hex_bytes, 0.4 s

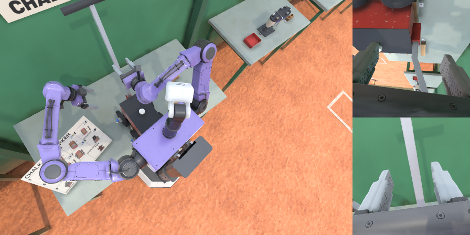R -143 773 518, -62 16 77, 78 0 63, 60. L -303 958 414, 53 82 23, -40 0 92, 94. Base. Camera 1321, 14 93 32, 99 -15 0

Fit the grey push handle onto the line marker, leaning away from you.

7F97FE7EF8008008005D78038007FD800800800000800800800
